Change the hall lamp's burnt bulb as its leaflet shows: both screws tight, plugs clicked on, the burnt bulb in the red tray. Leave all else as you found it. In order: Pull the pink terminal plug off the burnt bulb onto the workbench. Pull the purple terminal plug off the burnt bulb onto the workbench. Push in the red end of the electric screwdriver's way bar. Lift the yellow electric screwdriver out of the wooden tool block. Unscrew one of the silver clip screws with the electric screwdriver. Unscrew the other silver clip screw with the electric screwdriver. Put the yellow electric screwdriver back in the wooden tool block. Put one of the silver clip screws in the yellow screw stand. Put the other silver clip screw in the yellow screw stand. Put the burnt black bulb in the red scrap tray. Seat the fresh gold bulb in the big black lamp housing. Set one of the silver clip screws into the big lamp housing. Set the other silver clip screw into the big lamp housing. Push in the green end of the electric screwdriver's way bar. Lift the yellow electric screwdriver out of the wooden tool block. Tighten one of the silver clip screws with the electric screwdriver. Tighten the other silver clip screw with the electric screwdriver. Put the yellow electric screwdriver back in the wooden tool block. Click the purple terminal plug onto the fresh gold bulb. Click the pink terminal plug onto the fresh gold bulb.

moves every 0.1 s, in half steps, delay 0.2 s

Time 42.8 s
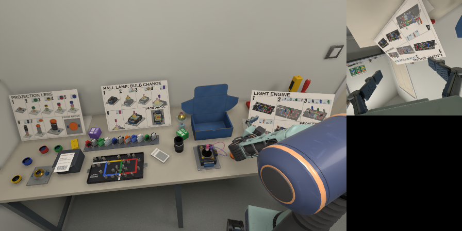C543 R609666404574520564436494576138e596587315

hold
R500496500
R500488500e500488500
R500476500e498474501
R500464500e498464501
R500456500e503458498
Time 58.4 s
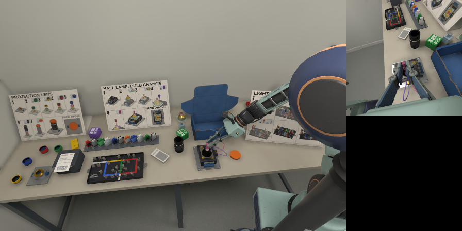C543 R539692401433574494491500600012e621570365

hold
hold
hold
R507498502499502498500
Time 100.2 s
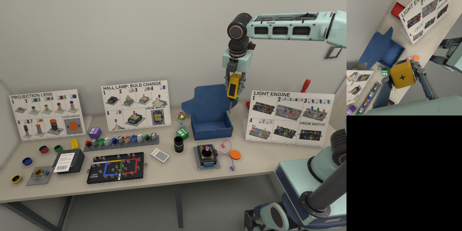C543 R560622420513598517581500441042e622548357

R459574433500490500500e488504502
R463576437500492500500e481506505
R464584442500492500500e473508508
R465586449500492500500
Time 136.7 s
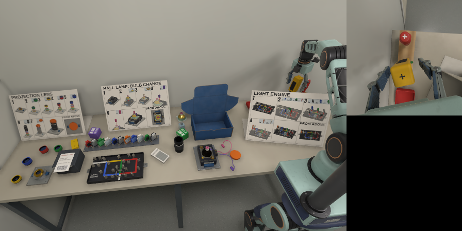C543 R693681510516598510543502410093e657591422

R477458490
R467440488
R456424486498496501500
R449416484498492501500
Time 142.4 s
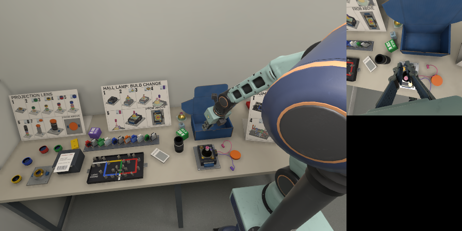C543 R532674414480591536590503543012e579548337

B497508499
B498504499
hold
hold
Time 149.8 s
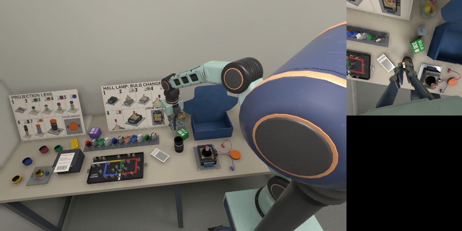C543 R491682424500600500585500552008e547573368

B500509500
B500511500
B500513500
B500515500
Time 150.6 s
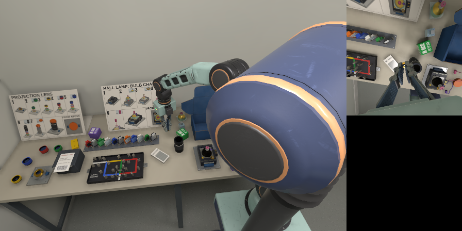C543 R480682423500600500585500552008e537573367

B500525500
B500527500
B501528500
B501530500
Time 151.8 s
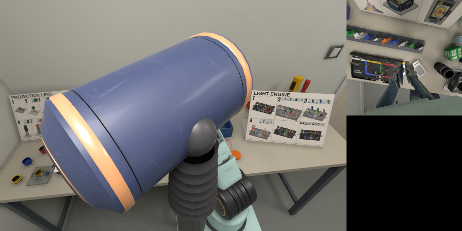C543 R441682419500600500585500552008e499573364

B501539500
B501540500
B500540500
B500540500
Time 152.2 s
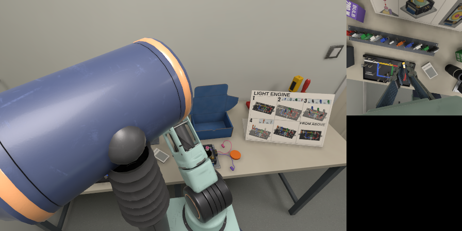C543 R424682418500600500585500552008e482573362

B500540500
B500539500
R500500500 B500540500
B501540500
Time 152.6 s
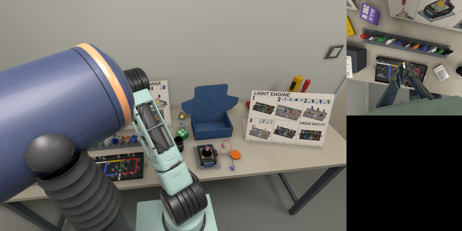C543 R406682416500600500585500552008e465573361

B501539500
B500538500
B500537500
B500537500
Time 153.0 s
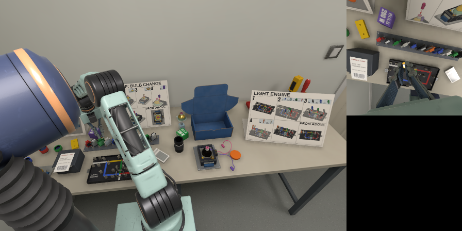C543 R389682415500600500585500552008e447573359

B500536500
B500535500
B500534500
B500533500
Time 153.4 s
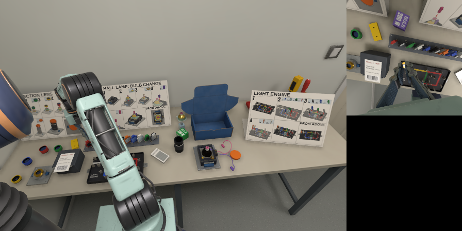C543 R373682413500600500585500552008e431573358

B500532500
B501530500
B501528501
B500527501
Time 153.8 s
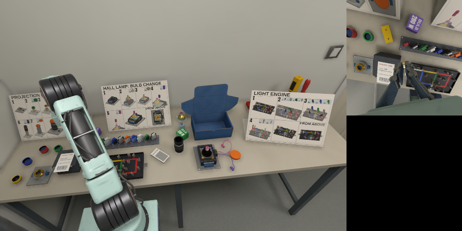C543 R358682412500600500585500552008e416573356

B500525500
B500524500
B500522500
B500520500
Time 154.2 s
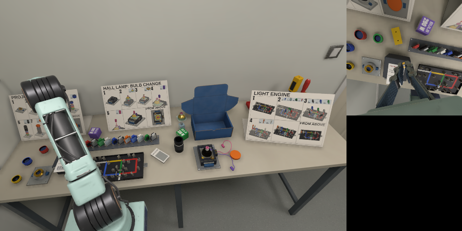C543 R347682411500600500585500552008e404573355

B500518500
B500516500
B500513500
B500511500
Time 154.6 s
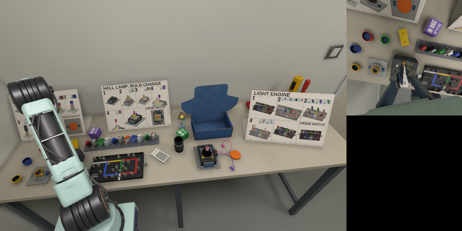C543 R338682410500600500585500553008e395573355

B500509500
B500508500
B500505500
B500503500
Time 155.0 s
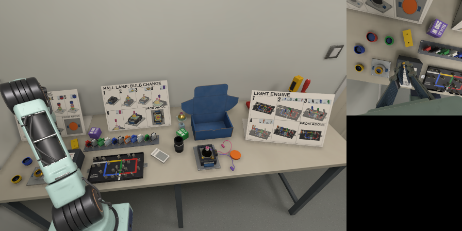C543 R334682410500600500585500552008e390573354

hold
hold
hold
R501508507
R501518517
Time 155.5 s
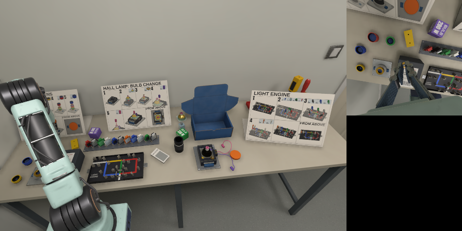C543 R332682410500600500585500552008e389573354

R501536533
R501550546
R502562554
R502570557500502500500
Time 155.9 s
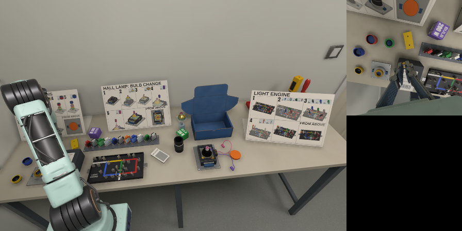C543 R332686413500600500585500553008e387577357

R501566550
R501552537501500502500
R502536522
R500522510
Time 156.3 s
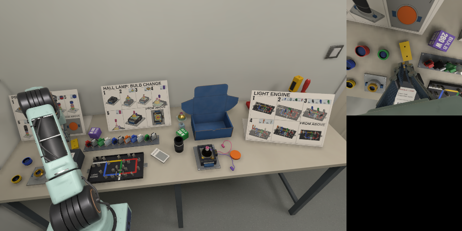C543 R332700425501600499585500552008e384591366

hold
hold
hold
hold
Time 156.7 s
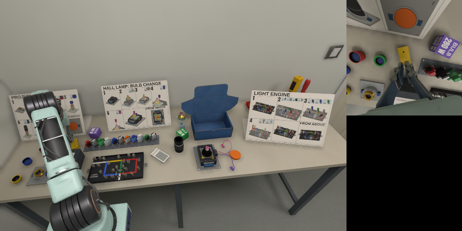C543 R333705428500600500585500552008e383595369

R500502500
hold
R500500500
hold
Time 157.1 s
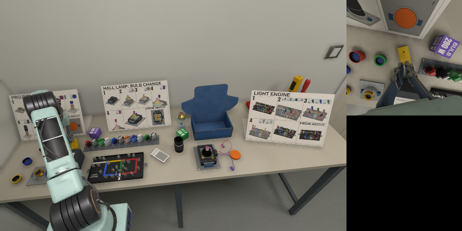C543 R333706428500600500585500552008e383595369

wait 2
R504510499
R509522495
R509530495
R508530497
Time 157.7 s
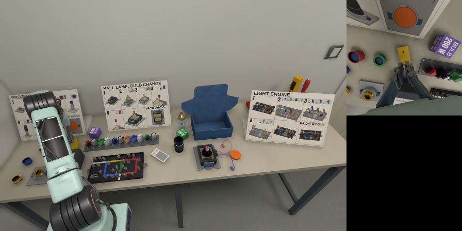C543 R333707428500600500585500552008e383595369

R504524499
R503516500
R502512499
R500508500
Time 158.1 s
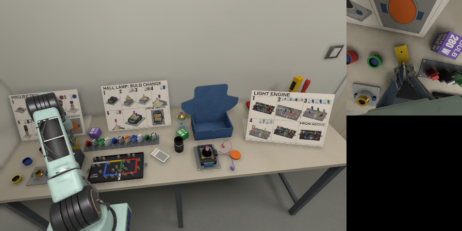C543 R335713427500600500585500552008e383597370

R500504500
hold
R500502500
hold
R500502500500500500504
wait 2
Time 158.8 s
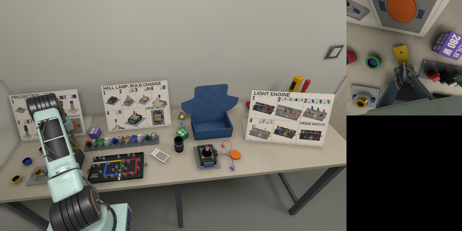C543 R335714427500600500585500552008e383598370

hold
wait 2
R500496500
R500486500
R505464503
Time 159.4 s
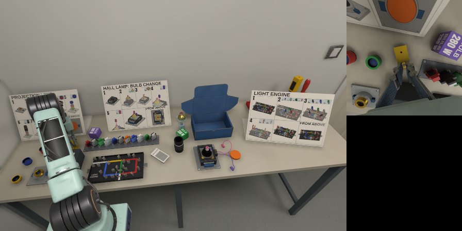C543 R335714427500600500585500552012e383598370

R513442507
R524422514
R535410521
R544406526500498500500
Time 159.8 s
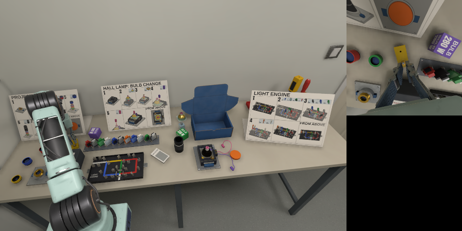C543 R336707428500600500585500552012e385594369

R551408529
R556412529500498500500
R562414533500498500500
R569418532498498501500
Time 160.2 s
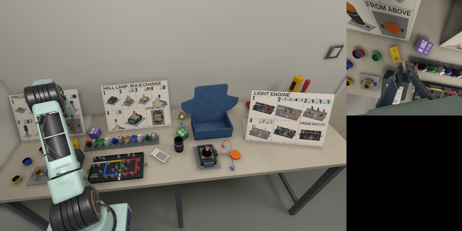C543 R345687433500600501585500553012e393584366

R572424532498498501500
R576426531500496500500
R575430527
R580430526
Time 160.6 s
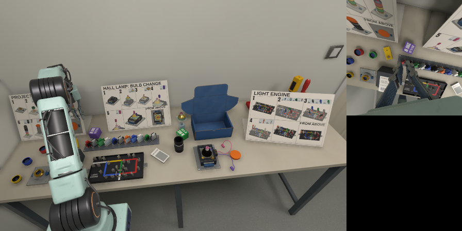C543 R360668440499600500584501554012e402578365

R584434525499498498500
R587438523500496500500
R589440521
R593442518500498500500
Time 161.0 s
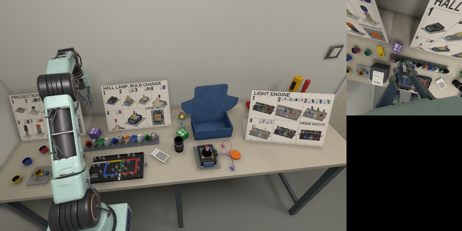C543 R377653446499600500583501556012e410575365

R595448516499496498500
R600452513
R601456509502498499500
R603460505502498499500
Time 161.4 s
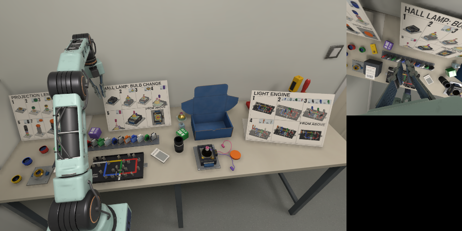C543 R397640451499600500582501558012e418574365

R602464500500496500500
R605470501500496500500
R606476495500496500500
R605482488
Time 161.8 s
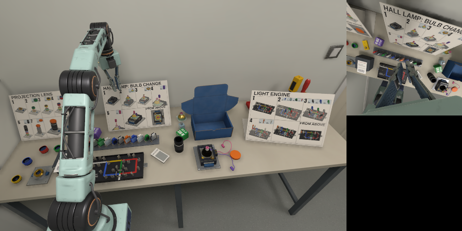C543 R420631452499600500580501559012e427574365

R607488484502498499500
R610494481502496499500
R607500477502496499500
R604508473
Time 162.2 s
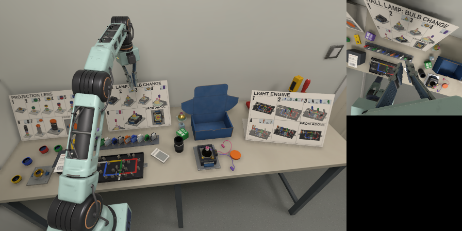C543 R444627450499600501579501561012e437574364

R602514467499496498500
R604520463500496497500
R601526460502496499500
R596530457
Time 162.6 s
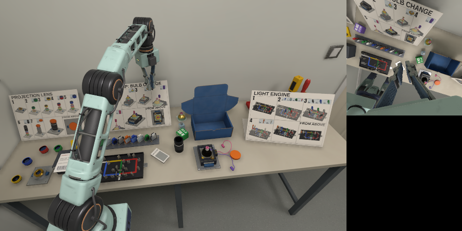C543 R467628444499600501577501564012e447573360

R592536455500498500500
R588542453500496497500
R585546450
R580550446500498497500
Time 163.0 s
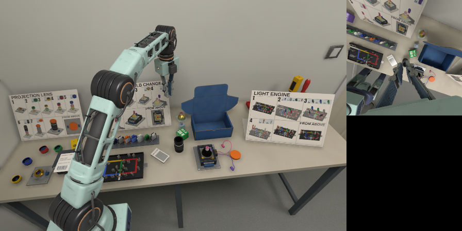C543 R489635435499600501576501565012e456571354

R576556447500496500500
R574562446
R572564446500498497500
R566564445500498497500
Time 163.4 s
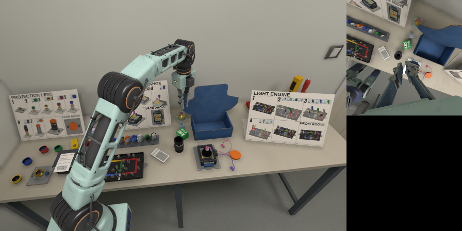C543 R507646424499600501574500568012e463570348

R562568443500496497500
R558574444e535510477
R552576446
R549580449502498499500
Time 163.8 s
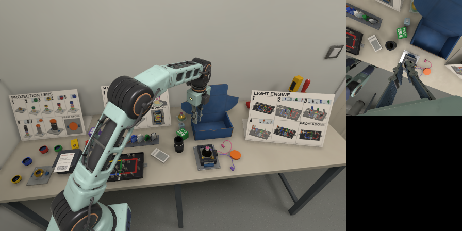C543 R523661412500600501572499569012e470572344

R544586452
R536588456
R531588462499498498500
R523578471
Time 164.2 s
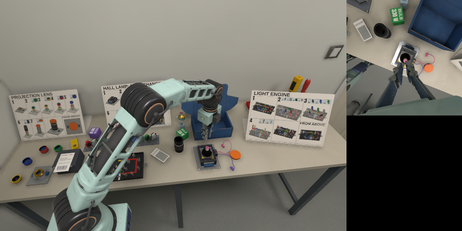C543 R534679401500600501571499570012e478576340

R517564479
R508544488
R502524496
R500510500
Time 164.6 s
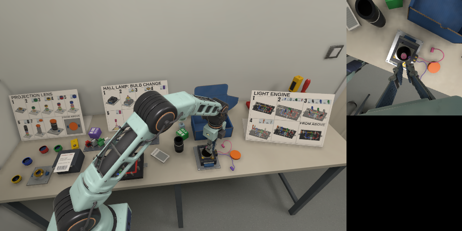C543 R539696394501600501570499571012e484582341

hold
hold
hold
hold
hold
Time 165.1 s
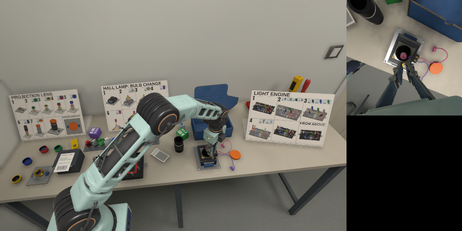C543 R540700393501600501570499571012e485584341

hold
R500506497
R503512495
R507518492
R508520491499500498500
R505520493
